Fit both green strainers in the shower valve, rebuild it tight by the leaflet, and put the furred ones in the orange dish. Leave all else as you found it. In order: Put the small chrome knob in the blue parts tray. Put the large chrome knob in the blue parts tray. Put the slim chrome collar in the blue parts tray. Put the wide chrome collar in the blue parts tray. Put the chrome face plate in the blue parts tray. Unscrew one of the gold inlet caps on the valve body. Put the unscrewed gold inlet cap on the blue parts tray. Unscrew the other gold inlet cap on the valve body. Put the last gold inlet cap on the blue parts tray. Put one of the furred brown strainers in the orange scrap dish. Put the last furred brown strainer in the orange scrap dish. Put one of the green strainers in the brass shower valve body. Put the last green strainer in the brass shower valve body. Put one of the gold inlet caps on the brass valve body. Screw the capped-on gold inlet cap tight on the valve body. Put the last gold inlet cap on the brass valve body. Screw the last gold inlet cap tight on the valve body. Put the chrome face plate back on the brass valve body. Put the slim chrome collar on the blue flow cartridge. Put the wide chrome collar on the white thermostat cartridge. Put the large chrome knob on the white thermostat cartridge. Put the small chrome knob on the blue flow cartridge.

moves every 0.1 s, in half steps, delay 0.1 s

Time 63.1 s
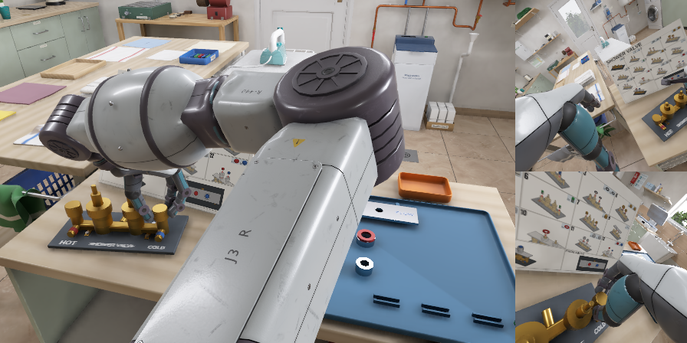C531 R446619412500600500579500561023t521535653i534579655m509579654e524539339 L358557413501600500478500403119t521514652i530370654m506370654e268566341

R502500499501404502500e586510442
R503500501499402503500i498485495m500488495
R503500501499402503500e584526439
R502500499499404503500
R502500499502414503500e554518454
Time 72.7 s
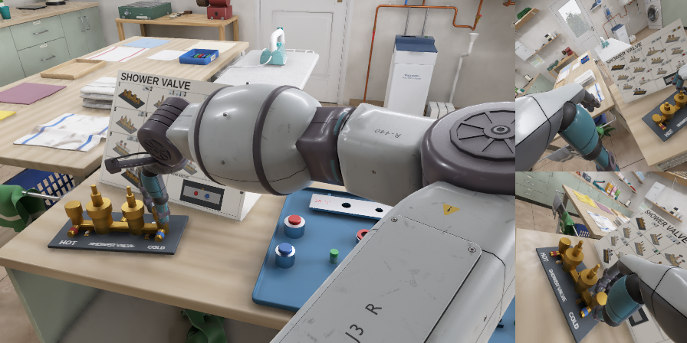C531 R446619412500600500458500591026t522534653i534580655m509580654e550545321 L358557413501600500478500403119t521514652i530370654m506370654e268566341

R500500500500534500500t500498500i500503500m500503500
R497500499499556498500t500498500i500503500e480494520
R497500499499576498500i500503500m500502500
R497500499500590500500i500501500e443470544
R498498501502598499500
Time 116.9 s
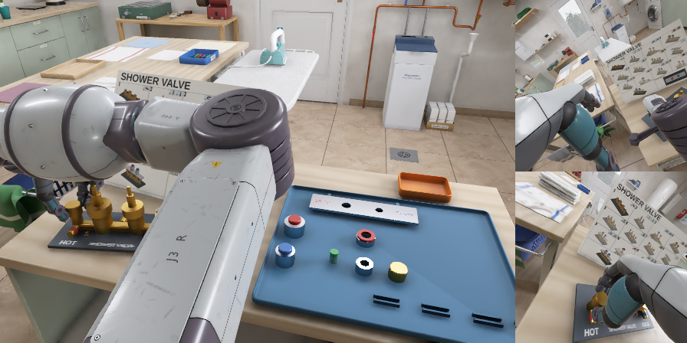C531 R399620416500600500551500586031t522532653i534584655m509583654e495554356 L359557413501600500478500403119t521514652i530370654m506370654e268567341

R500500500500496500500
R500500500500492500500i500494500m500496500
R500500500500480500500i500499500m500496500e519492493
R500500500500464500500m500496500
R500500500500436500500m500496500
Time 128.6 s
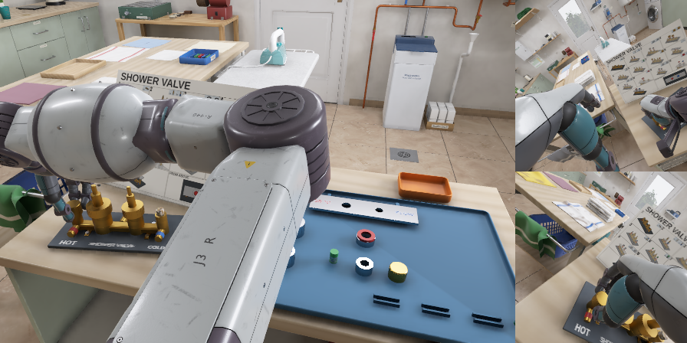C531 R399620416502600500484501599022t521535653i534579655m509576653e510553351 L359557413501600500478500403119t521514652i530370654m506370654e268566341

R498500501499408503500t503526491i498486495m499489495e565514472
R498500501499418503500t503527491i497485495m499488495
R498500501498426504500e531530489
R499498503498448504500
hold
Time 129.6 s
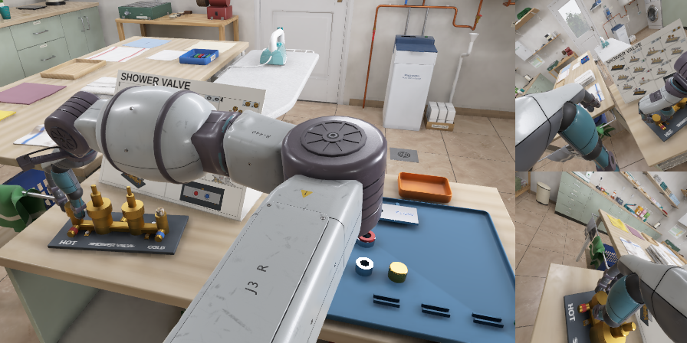C531 R399619417500600500429500571021t522535653i534579655m508575653e521559347 L359557413501600500478500403119t521514652i530370654m506370654e268566341

Rt501500500i499500500m500499500
R498500501500504500500t500500499i499501500m500501500
R499500498499506498500t500500499i500501500
R499500498500512500500t500501500i500501500m500501500
R499500498500522500500t500499500i500502499m500502499
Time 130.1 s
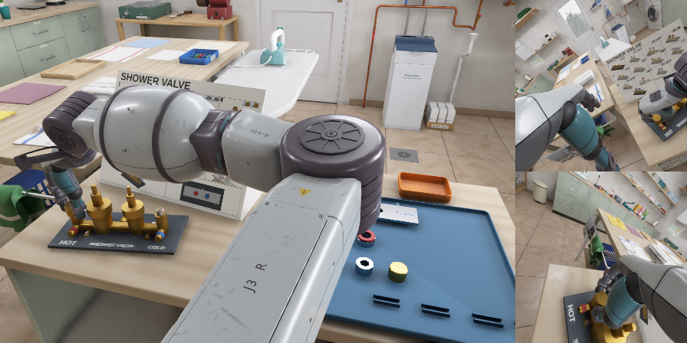C531 R399619417500600500434500575026t521532653i534581655m508576654e520558347 L358557413501600500478500403119t521514652i530370654m506370654e268566341

R501500497500542500500i500503499m500503499e491492504
R499500498500564500500t501499500i500502500
R500500500500578500500m500501500
R500498500501590497500t500501500e439464523
R499500498501600497500t500501500m500501501
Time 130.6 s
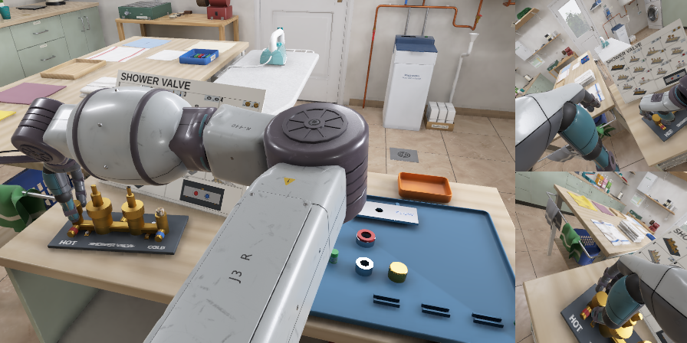C531 R399620416499600499484501599029t522531653i534583655m508579653e513554350 L358557413501600500478500403119t521514652i530370654m506370654e268566341

R499498498502608496500m501503501e402468532
R502500499502606496500
R500498500502570496500m501503501
R500500500500528496500
hold
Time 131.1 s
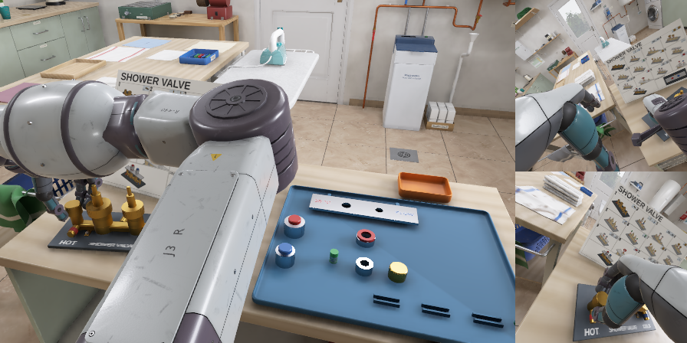C531 R399619416499600500551500586030t522532653i534583655m509583654e495551356 L358557413501600499478500403119t521514652i530370654m506370654e268566341

hold
Ri500498500m500498500
Ri500495500m500495500
R500502500500496500500i500494500m500495500e503494498
R500500500500492500500i500494500m500495500
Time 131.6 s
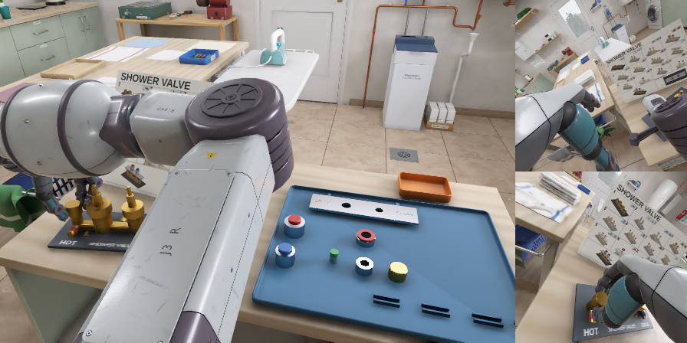C531 R399619416500600500549500587026t522532653i534579655m509578655e494550356 L358557413501600500478500403119t521514652i530370654m506370654e268566341

R500500500500480500500i500499500m500495500
R500500500500464500500m500494500
R500500500500436500500t500506499i499494499m500498499e564508481
R500500500499410503500t501517496i499488497m499494497e586516471
R499500498499400503500t502526492i498484495m499490494
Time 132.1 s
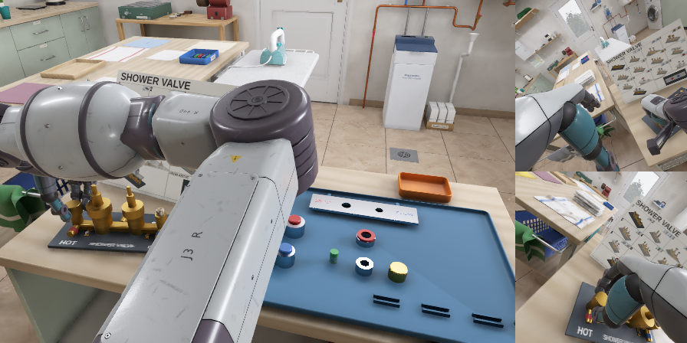C531 R399619417502600500508500600023t522533653i534578655m509576655e506551352 L358557413501600500478500403119t521514652i530370654m506370654e268566341

R500500500499402503500t502529491i497483494m499487494e576518470
R500500500499410503500t503528491e558512475
R498500501499420503500i497483494m500488495
R498500501498430504500
R501500502498454504500e518526495
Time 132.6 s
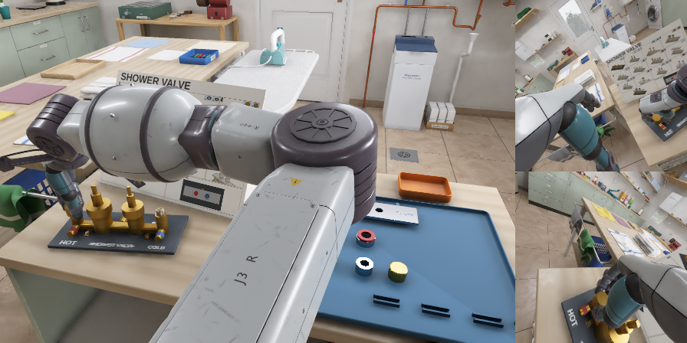C531 R399619417501600500435501576021t521534653i534577655m509575654e520557347 L358557413501600500478500403119t521514652i530370654m506370654e268566341

R500500500
hold
R500500500500500500500t503525492i497484494m499490495
Rt502521494i498487495m499492496
Rt502520495i498487496
Rt502515496i498490497m500494498
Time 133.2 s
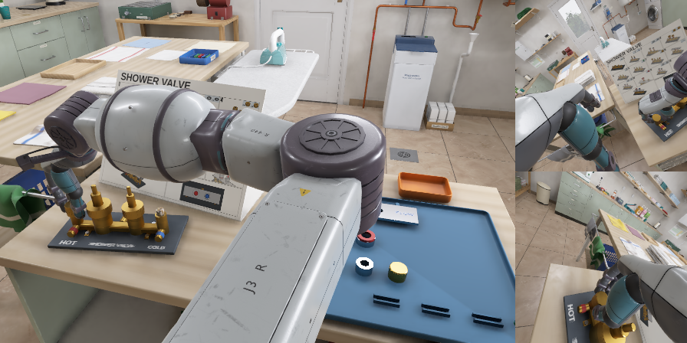C531 R399619417500600500429500571022t521534653i534578655m509575654e520558347 L358557413501600500478500403119t521514652i530370654m506370654e268567341

Rt501506499i499496499m500498499
R500500500500502500500t500500499i499500500m501500500
R500500500500504500500t500499500m500501500
R499500498500506500500i500501500
R499500498500514500500m500501500
R500500500500524500500t500498500i500503500m500502500
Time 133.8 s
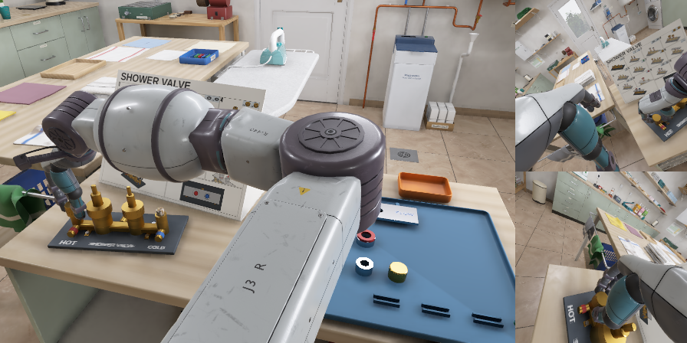C531 R399619417500600500435500576026t521531653i534580655m509577654e520557347 L358557413501600500478500403119t521514652i530370654m506370654e268567341

R501500497500546500500t500497500i500504500m500503500e491518508
R501500497500570500500i500503500m500503500e479526516 Le496492498
R501502497500586500500t501500500i500501500
R500498500501596497500t500502500m500500499
R499500498501602497500t500503500i500501500m500503500e412470533
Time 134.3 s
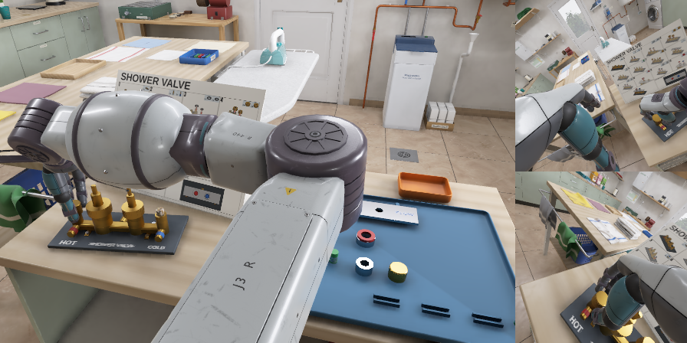C531 R399619416499600499490501600031t521530653i534583655m509580654e512559351 L359557413500600500478500403119t521514652i530370654m506370654e268566341

R498500501502606496500i500501499
R500498500502596496500t500502500e401478530
R499500498500558496500
hold
hold
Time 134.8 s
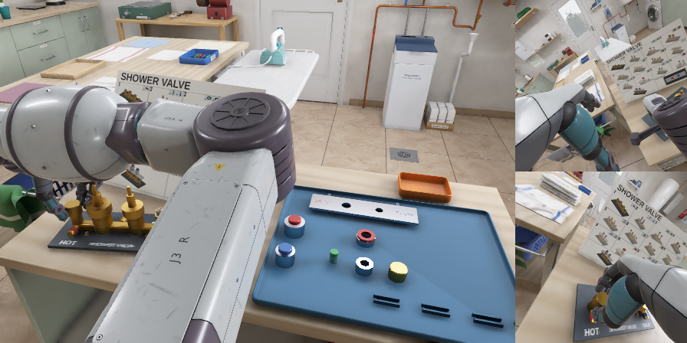C531 R399619416500600499552501586031t521532653i534584654m509583654e495555357 L358557413501600499478500403119t521514652i530370654m506370654e268566341

R502500499501500497500
hold
hold
R500500500500498500500t500502500i500498500m500498500
Rt500505500i500496500m500495500
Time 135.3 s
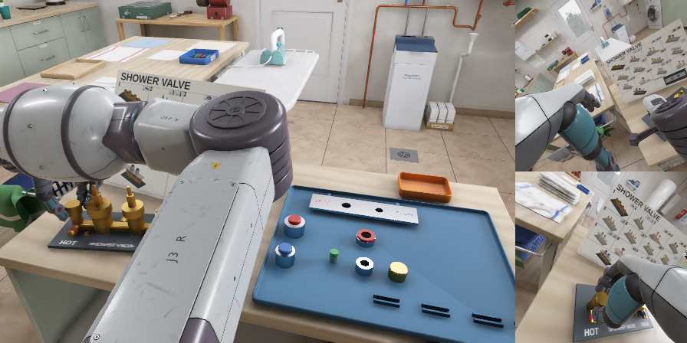C531 R399619416500600500551500586030t521532653i534583654m509583654e495555357 L358557413501600500478500403119t521514652i530370654m506370654e268566341

R500500500500496500500t500501500
R500500500500492500500t500499500i500496500m500495500
R501500502500480500500i500496500m500495500
R501502502500464500500t500501500i499500500m500499500
R500502500498436501500t501512498i499496499m500496498e565508480
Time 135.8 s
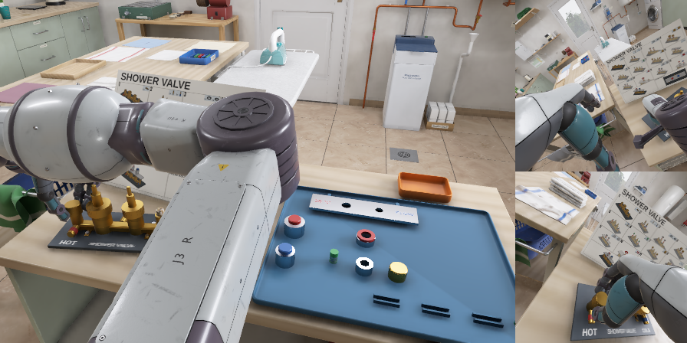C531 R399619417501600500538500593025t522532653i534579655m509576655e499555355 L358557413501600500478500403119t521514652i530370654m506370654e268566341

R498502501498410501500t502524494i498492497m499492496
R500500500499400503500t502530490i498487495m499488494e587522468
R501500502499402503500m499488494e577514468 Le500502504
R499500503499410503500i498486496m500487495e561512473
R499498503500418504500t502528491
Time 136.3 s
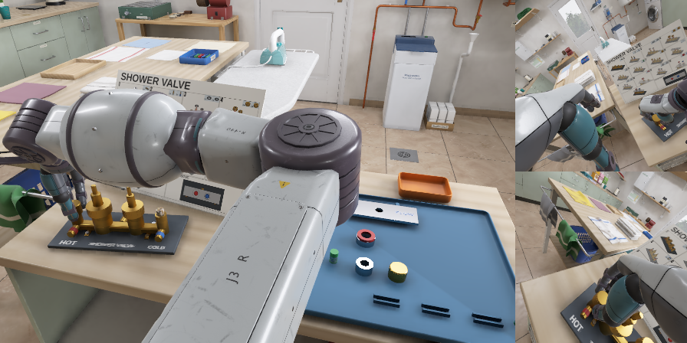C531 R399620416502600500457501590021t522536653i533579654m508576654e517558349 L359557413501600500478500403119t521514652i530370654m506370654e268566341

R499498503499428506500
R499500503498454504500e516522495
hold
hold
hold
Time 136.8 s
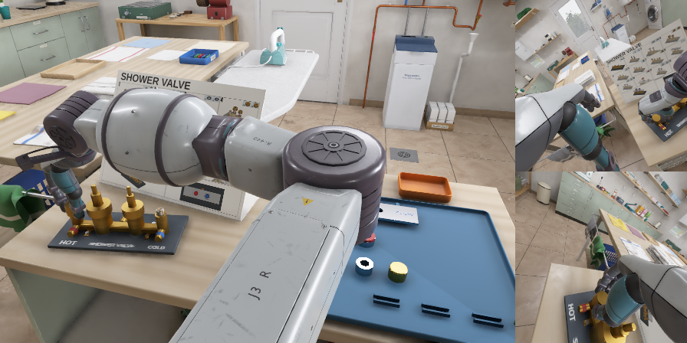C531 R399619417501600500429501571021t522535653i533578654m509576654e521562347 L358557413501600500478500403119t521514652i530370654m506370654e268566341

Rt501522494i499490497m499490496
R498500501500502500500t500508498i500497499m500497499
R498500501500504500500t500499500i500501500m500501500
R498500501500506500500
R500500500500514500500i499501500m500501500
R500500500500528500500t500500499i500501500m500501500
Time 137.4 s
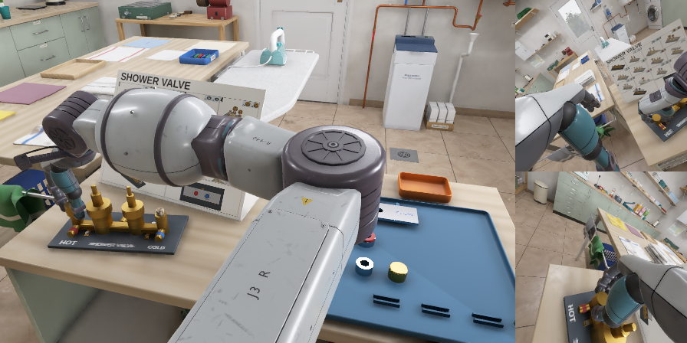C531 R399619417500600500432500573026t522533653i534580654m509577654e520562348 L358557413501600500478500403119t521514652i530370654m506370654e268566341

R499500498500550500500t500498500i500503500m500503500e484496508
R499500498500570500500i500503500m500503500
R499500498502586499500e451472520
R500498500502596499500t501500500i499500500
R499498498501604497500t500501500i500499500m500502500e413468532
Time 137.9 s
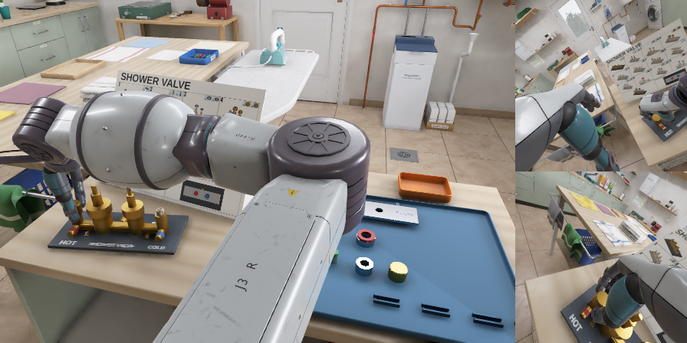C531 R399619417499600499492501600031t522531653i533583654m509581654e512557351 L358557413501600500478500403119t521514652i530370654m506370654e268566341

R501502497501608497500i501500500m500502500
R500498500502594496500t499501500i501501500e407482529
R500500500501552494500i500501500m500501500
Rt500501500
hold
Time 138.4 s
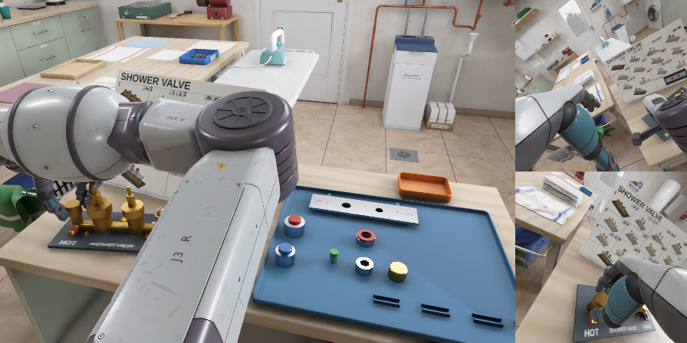C531 R399619417500600500551500586031t521531653i534583654m509583655e495554356 L358557413501600499478500403119t521514652i530370654m506370654e268566341

R502500499499500498500
Rt500501500i500498500m500497500
Ri500496500m500495500
R500500500500498500500i500496500m500495500
R500500500500494500500i500496500m500495500
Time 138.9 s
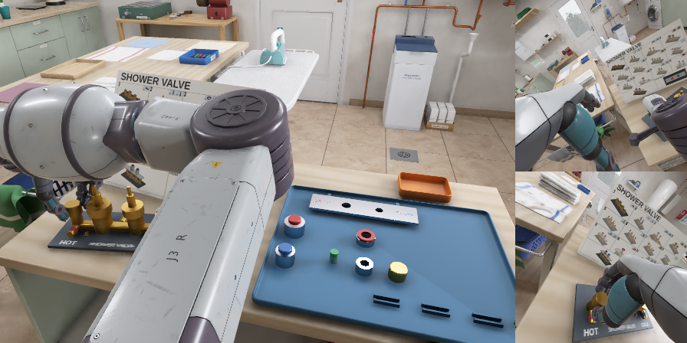C531 R399619416500600500551500586027t521532653i534580655m509579655e495554356 L358557413501600500478500403119t521514652i530370654m506370654e268566341

R500500500500488500500i500501500m500495500
R500500500500476500500i500501500m500498500
R500500500500456500500t500510498i499496499m500497498
R498502501498428501500t501518496i499491498m499493497e567508478
R498502501499408503500t501515496i499492498m500494497
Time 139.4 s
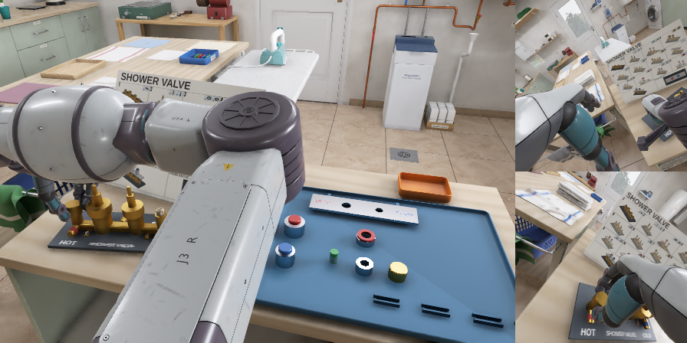C531 R399619416502600499520500598023t521534653i533579654m509576654e503555354 L358557413501600500478500403119t521514652i530370654m506370654e268566341

R500500500499400503500t502517496i499492498m500492497e587526468
R500500500499404503500t502520494i499491497m500491496e575516469
R498500501499412503500t501522493i499489496m499490495e555508474
R498500501499420503500t501525492i498488496m499488495
R499500503498436504500t502527491i498487496m499487494
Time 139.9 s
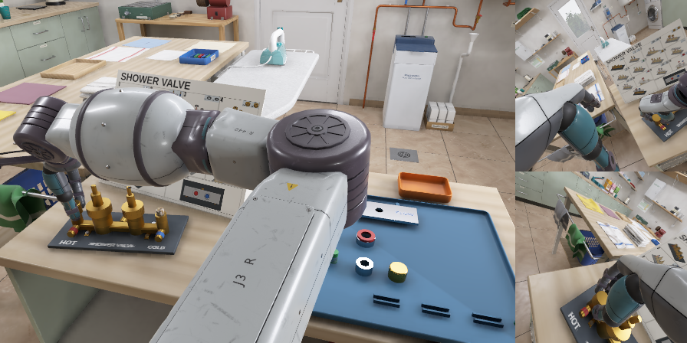C531 R399619417502600500447501585021t522535653i534578654m509576654e519559348 L358557413501600500478500403119t521514652i530370654m506370654e268566341

R499500503498464504500
R498500501499488503500
hold
hold
Rt501517495i499492498m500493497
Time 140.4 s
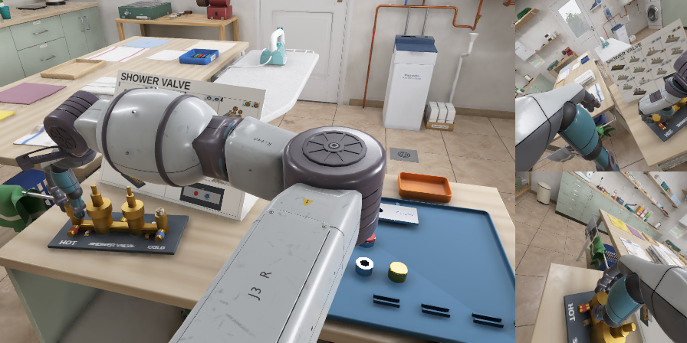C531 R399619417500600500429500570021t522535653i534578654m508576654e521562347 L358557413501600500478500403119t521514652i530370654m506370654e268566341

R498500501500504500500t500503500i500499500m500499500
Rt500499500i500501500m500501500
R498500501500506500500
R500500500500514500500t500500499i500501500m500501500
R500500500500528500500i500501500m500501500
R499500498500550500500t501499500i500503500m500502500
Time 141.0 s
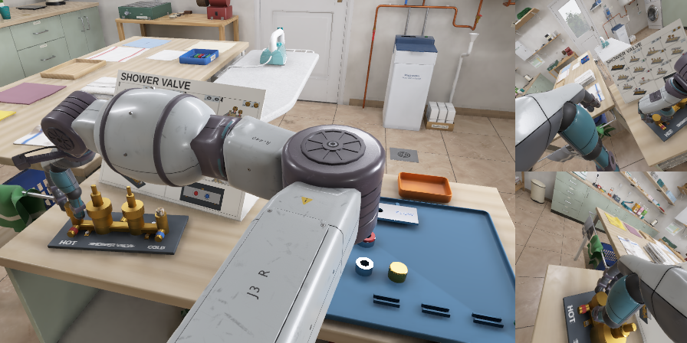C531 R399619417500600500435500576026t521532653i534580654m509578654e520561348 L358557413501600500478500403119t521514652i530370654m506370654e268566341

R499500498500572500500t501499500m500502500
R501500497500586500500
R501500497502596499500i500499500
R499498498501604497500t500501500i499500500m500503500e413470532
R498498501501608497500
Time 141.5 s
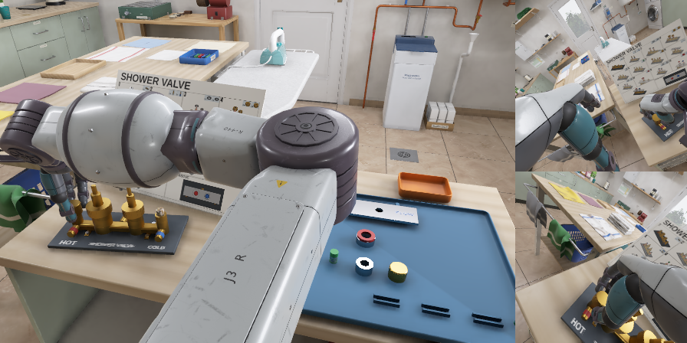C531 R399619416499600499501501600029t522531653i534582654m509580654e507556353 L358557413501600500478500403119t521514652i530370654m506370654e268566341

R500498500501594494500i500501500e403482531 Le501500497
R499502498501552494500t499501500
hold
R504500500501502497500
hold
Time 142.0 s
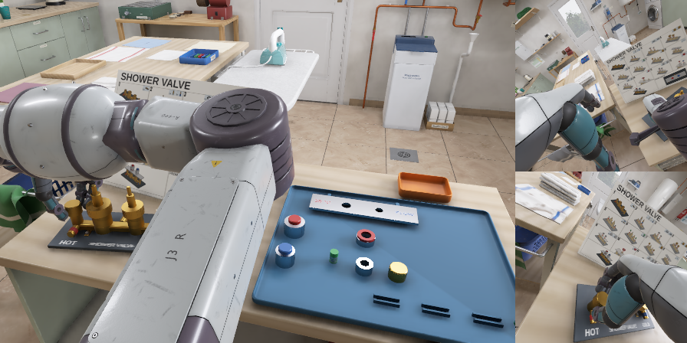C531 R399619416500600500551500586030t522532653i534583654m509582654e495554356 L358557413501600499478500403119t521514652i530370654m506370654e268566341

R500500500
Rt499500500i500498500m500498500
Ri500496500m500496500
R500500500500498500500m500496500
R500500500500496500500t501500500i500496500m500496500
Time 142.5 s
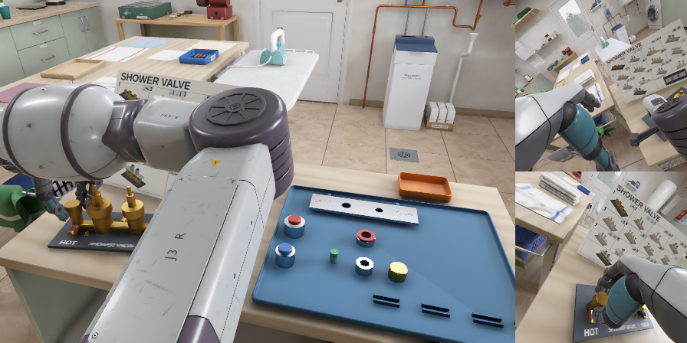C531 R399619416500600500551500586028t521532653i534580654m509580654e495554356 L358557413501600500478500403119t521514652i530370654m506370654e268566341

R500500500500488500500i500501500m500496500
R500500500500476500500m500496500
R500500500498456501500t500504500i499498500m500499500e544500486
R498500501498428501500t501513497i499492498m500496497
R498500501498406501500t501518496i499490498m500493497e586520471
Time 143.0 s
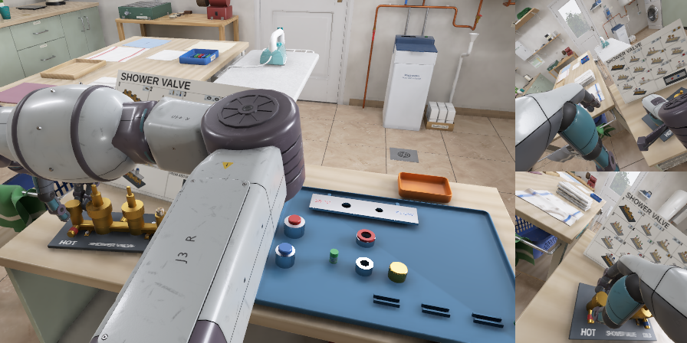C531 R399619416501600499520500598024t522534653i534579655m508577654e503554354 L358557413501600500478500403119t521514652i530370654m506370654e268566341

R500500500499400503500t501519495i499490497m500491496
R500500500499404503500t502521494i498489497m500490496e573516470
R499500503499412503500t502524492i498488496m499489495e553508475
R498500501499420503500t502526491i497487495m499487494
R499498503498436504500
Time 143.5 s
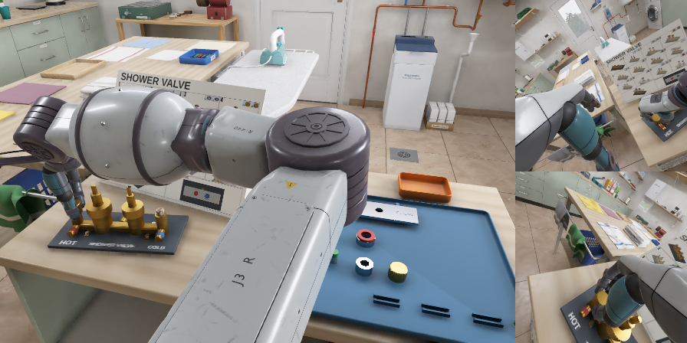C531 R399619417502600500447501585021t522535653i534577654m508576654e519558348 L358557413501600500478500403119t521514652i530370654m506370654e268566341

R499498503498464504500i498487496m500488495
hold
hold
hold
R498500501501502502500t501516496i499492498m500493497
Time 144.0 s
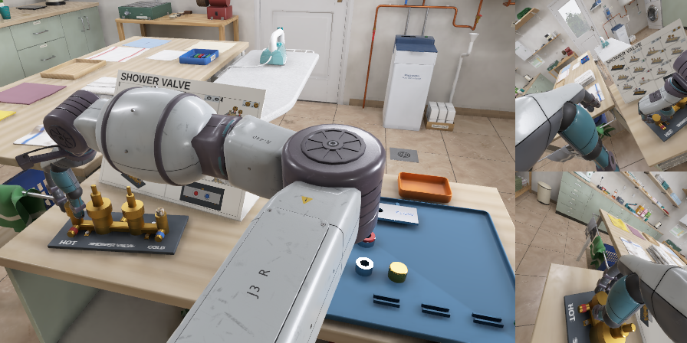C531 R399619417501600500429501570021t522535653i534577654m509575654e521562347 L358557413501600500478500403119t521514652i530370654m506370654e268566341

R498498501500504500500t500503500i500499500m500499500
Rt500499500i500501500m500501500
R498500501500506500500
R500500500500516500500t500500499i500501499m500501499
R502500499500528500500i500502500m500501500
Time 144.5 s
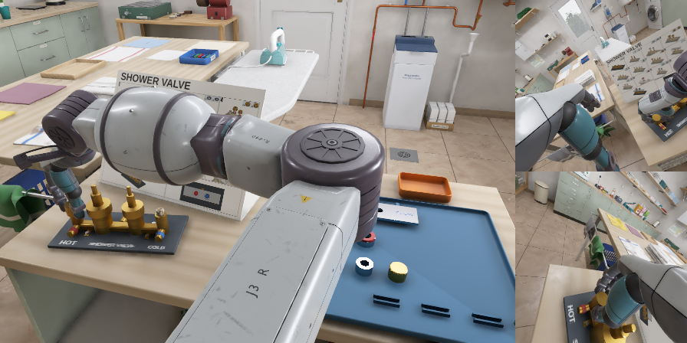C531 R399619417500600500432500573025t522532653i534578654m509577654e520561348 L358557413501600500478500403119t521514652i530370654m506370654e268566341

R501500497500550500500t500499500i500503500m500503500
R499500498500570500500i499503500
R499500498500586500500t501499500
R499500498502596499500i500501500m500502500
R499500498501604497500t500501500m500503500e413470532
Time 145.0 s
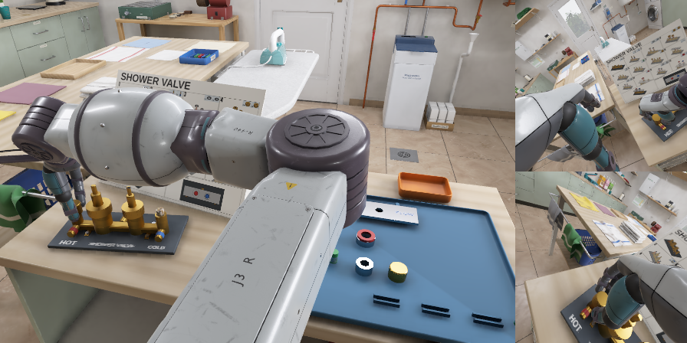C531 R399619417499600499483501598030t522531653i534582654m509580654e512556351 L358557413501600500478500403119t521514652i530370654m506370654e268566341

R500500500501608497500t499502500i500501500
R500500500501594494500e407484529
R499498498501552494500
hold
hold
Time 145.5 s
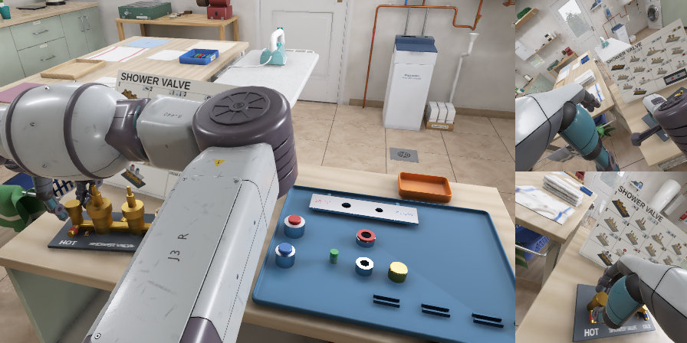C531 R399619416500600500551500586030t521532653i534583654m509583654e495553356 L358557413501600500478500403119t521514652i530370654m506370654e268566341

Rt500501501
Rt500499501i500499501m500499501
Rt500499500i500497500m500496500
R500502500500498500500i500496500m500496500
R501500502500496500500i500494500m500495500
